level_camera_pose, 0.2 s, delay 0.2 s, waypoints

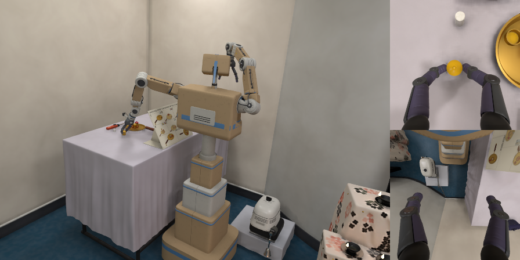R 272 344 2200, 0 100 0, -85 0 53, 126, tips 0 -74 146, 0 74 147. L -523 823 2221, -43 87 22, 45 0 90, 28, tips 0 22 146, 0 -23 147. Base. Camera 1765, 2 33 94, 100 -6 0
R568586800500600500415500553126t500500500i500500500 L369706805457587522545500590028t500500500i500500500 B500500500

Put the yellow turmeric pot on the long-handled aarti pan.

L369706805457587522545500590011t500491496i500515495
